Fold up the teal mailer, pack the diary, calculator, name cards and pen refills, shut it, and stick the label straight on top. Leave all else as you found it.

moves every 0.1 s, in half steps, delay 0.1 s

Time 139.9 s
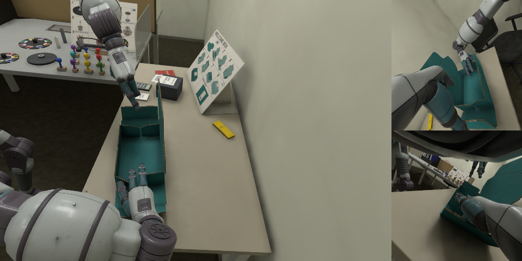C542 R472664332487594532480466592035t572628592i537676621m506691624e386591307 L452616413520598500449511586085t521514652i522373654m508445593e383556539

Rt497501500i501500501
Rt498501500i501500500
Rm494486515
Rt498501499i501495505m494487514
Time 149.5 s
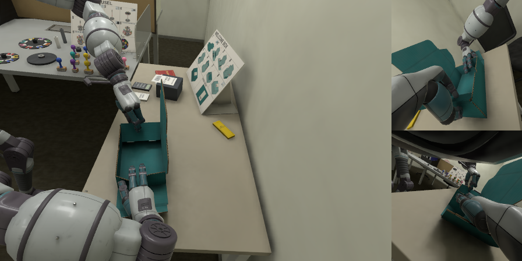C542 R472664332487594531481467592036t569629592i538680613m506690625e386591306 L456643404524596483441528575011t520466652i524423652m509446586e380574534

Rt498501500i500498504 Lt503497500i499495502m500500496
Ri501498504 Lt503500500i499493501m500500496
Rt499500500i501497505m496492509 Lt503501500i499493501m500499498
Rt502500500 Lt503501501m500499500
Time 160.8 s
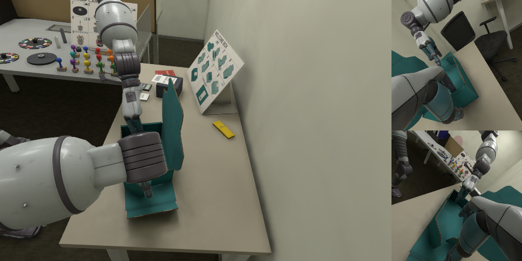C542 R477634347512599509476494597084t521486652i522626654m508555593e376590289 L456649405514599497473507596019t521470654i523415655m509447587e400538517

Lm499494520
Lm499493521
Lm498492521
R508506498500504500500t500502500i500499500 Lm498491521
R510506492504526502500t500505501e477504477 Lm498490521
R510504488506548502500t500507502i500493501m500500499 Lm499489521
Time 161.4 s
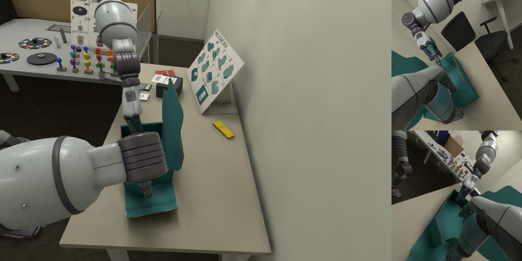C542 R477634347512599509476494597083t521487652i522625654m508555593e376590289 L457649405514599497473507596018t521470654i523415655m509449590e400538518

R507502482508562504500t500505501i499501499
R507502484510564502500t500506501i499501499
R509504484510564502500t500504500 Lm498490519
R509504486510564500500t500505500i500502498m500500501
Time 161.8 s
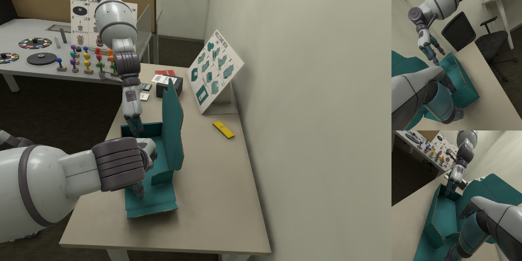C542 R477633344513599509515489598071t522494654i521616657m508555592e366593281 L457649405514599497473507596019t521470654i523414655m510447592e400538518

R511500484510566500500t500507500i500499498 Lm497491519
R509502484510564500500t500509500i500496498
R509502484510564500500t500510500i500494499
R509504486510564502500t500509500i500492500 Lm499492518
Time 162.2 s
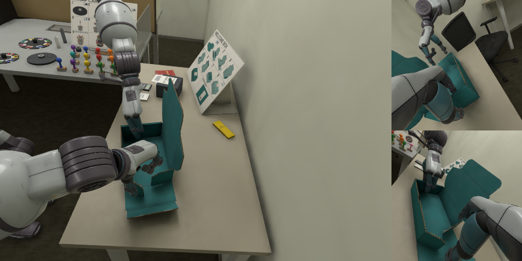C542 R478632342516598508556484581061t522503654i521613655m508555593e355595274 L457648405515599496473508596020t521470654i523415655m508446593e400538518

R510504488510564502500t500509500i500490500 Lm500492517
R509504486508564500500t500501500i500496500m500500499
R509510486506560500500t500510500i501489500m500500497 Lm500493517
R508522490506550500500t500499500i500499500m500499500 Lm500493517
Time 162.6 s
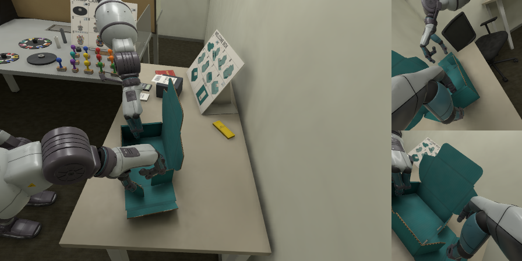C542 R479631339519598507586480548046t522512654i521603655m508555593e347599272 L457648405514599496473508596019t521470654i523415655m508446593e400538518

R508546494504530500500t500502500i500497500m500500501
R506566498500512500500t500502500i500499500 Lm500494516
R506572500i500497500
R504566508
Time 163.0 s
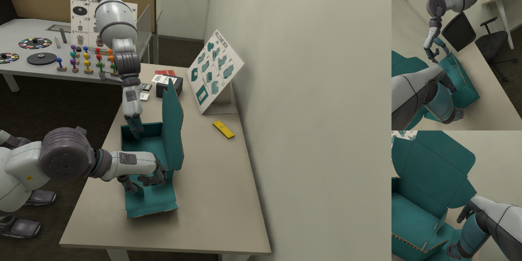C542 R479638337520598506594479526042t522515654i522599655m508554593e344606276 L457648405514599496473507596019t521470654i523415655m508446593e400538518

R501544522t500507499i500492499m500500499 Lm500494516
R495522538t501515498i502484498m500499496 Lm500495515
R494508548t500500499i499500500m500499500
R492506550i499507500m500500501
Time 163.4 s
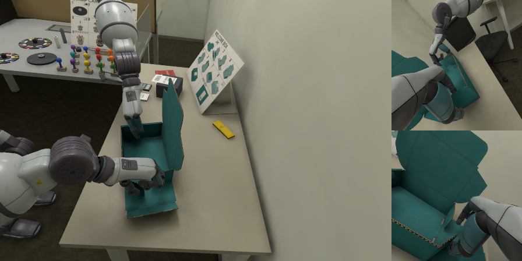C542 R478646342520598505594479526028t522524653i522590654m508554591e342610279 L457648405514599496473507596019t521470654i523415655m509446592e400538518

R494506548t499492501
R494506548t500495501i500504500m500501501 Lm499495515
R494506550
R492508548i500501501
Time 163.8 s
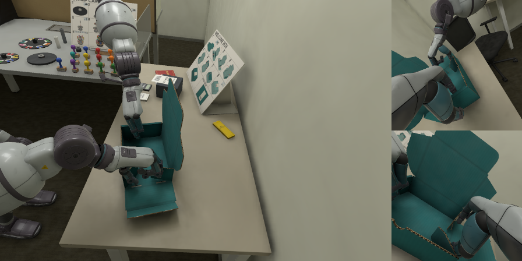C542 R476646351520598505594479526035t519520653i521597654m508554593e343614283 L457649405514599497473507596019t521470654i523415655m509447592e400538518

R495506534500502502500t503494500i500504501e507508514 Lm499495515
R501506516498502504500t502496500i500502500
R504506510t503491500i500505500
R502508510500500504500t502494500i500502500
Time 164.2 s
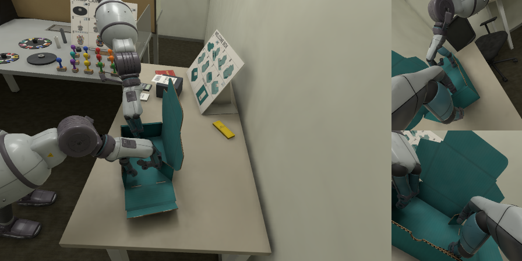C542 R474646359519598505595480525038t521518653i521599655m508555593e345615287 L457649405514599497473507596019t521470654i523415655m509447592e400538518

R502508508500500504500t502490500i500505500
R502508508500500504500t502492500i500503500
R504506508498500504500t503489499i501506499
R504506510
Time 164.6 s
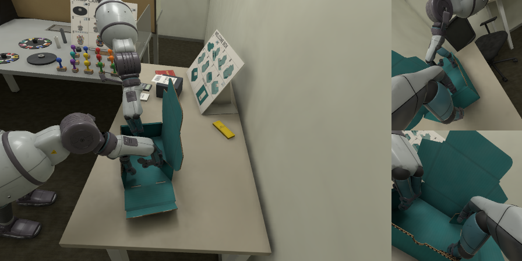C542 R474646360517598504595483526045t521514654i521604655m508555593e346615288 L457649405514599497473507596019t521470654i523415655m508447592e400538518

R502506510500502504500t503488499i501507500 Lm499495514
R502506510500502504500t502491499i500504500
R502506508498502504500t502489499i500505500
R502506506498500504500t502487499i499507500
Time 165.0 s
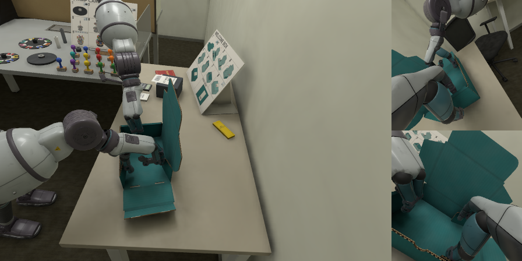C542 R474646362514599504595485526055t522507653i522610654m508555593e348615289 L457649405514599497473507596019t521470654i523415655m508447592e400538517

R502506504t502483498i499511499
Rt502483498i500512499
Ri500512499
Rt502486498i500513498 Lm500495514
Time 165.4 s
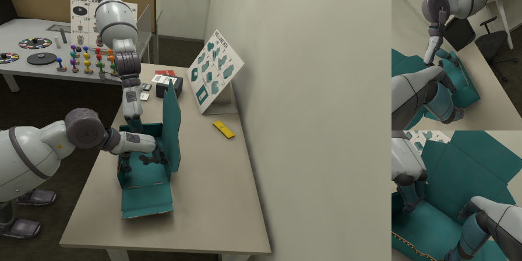C542 R474647363513599503596486526065t521499653i521614655m508555593e349615290 L457649405514599497473507596019t521470654i523415655m508447592e400538517

Ri501513497 L498542504
Rt501499500i500506499 L500534502m500496514
Rt501509501i500498500m500500497 L502526500e504510490
R496506500500506500500t501516501i501491501m500499496 Le504510490
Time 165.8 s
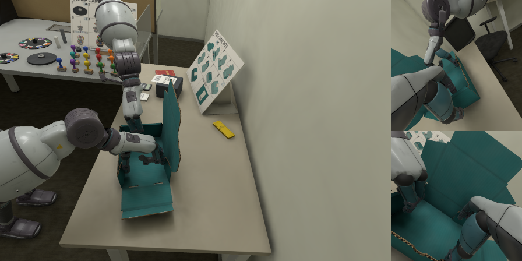C542 R474646363513599503596487526069t520495653i521615656m508555593e349615290 L457648405514599497473507596019t521470654i523415655m509447592e400538517

R490504496500510500500t501517501i501488501m500500496 L504528498
R484506495500512502500t501510500m500500496 L502528500
R486504493500512500500t500499500i500500499m500500496 Lm499495511
R486506495500512500500t500493500i500506499m500500496
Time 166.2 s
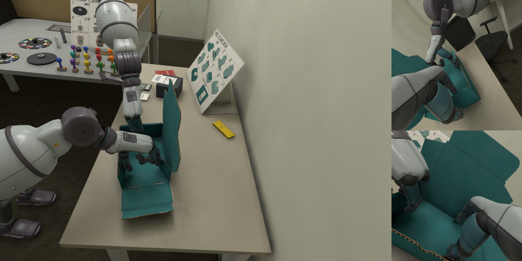C542 R471646363513599503597487521045t522514655i522604657m508554588e347617290 L457648404513599497473506596019t521470654i523415655m509446596e401537517

R484504497500510500500t500491500i500508499m500500496 Lm500502500
R480500499498510500500t500492499i500508499m500500496 Lt500498499m500502495
R480502497498510500500t500493499i500506499m500500498 Lm500502494
Ri500505499m500500502 Lt501496499m500501494
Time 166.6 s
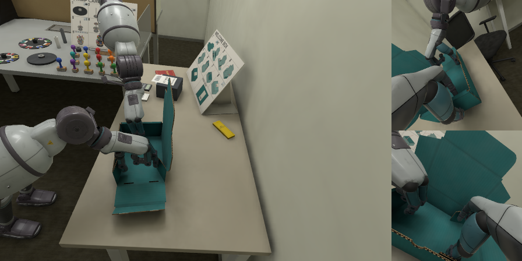C542 R468647361514599502598486513056t522506655i522610656m508554583e344619290 L457651405512599498473505596023t521472654i523415655m508444603e401538516

Rt500496500i500504500m500500504 Lm500502495
R500502500m500500505 Lt500497500m500502496
Rt500497500m500500504 Lm500501497
Rm500500503 Lt500496500m500501497
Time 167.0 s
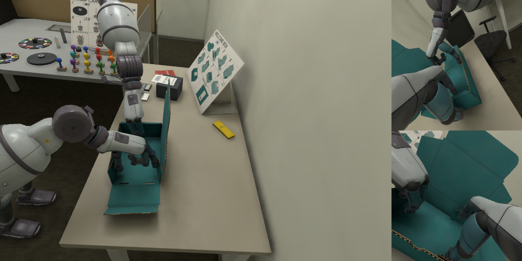C542 R467647361514599501598486511064t522501654i522615655m508554586e342619290 L457651405511599498473505596021t521471653i523415655m508445595e401539516

Rt500502500i500498500m500500501 Lm500501497
Rt500505500i500496500m500500498 L498502500
R498504500i500495500m500500496 L496500502t500496499
R496502500t500501500i500499500
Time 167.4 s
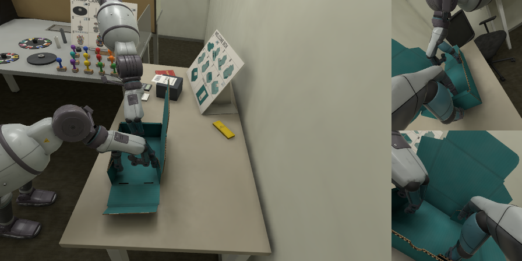C542 R467647361514599501598486511061t522503654i522613655m508554588e342619290 L457651405511599498473505596020t521471654i523415655m508445593e401539516

Rt500498500i500502500m500500497
Rt500496500i500504500
Ri500504500m500500501 Lt500495499
Rt500497499m500500503 Lm501501499
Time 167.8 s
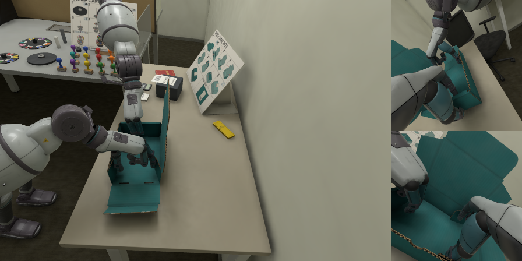C542 R466647361513599501599486511061t522502654i522613656m509554584e342619290 L457651405511599498473505596020t521470653i523415655m508446592e401538516

R500502500i500502499m500500504
Ri500501500 L498500500
Lm500501500
Lt500495499
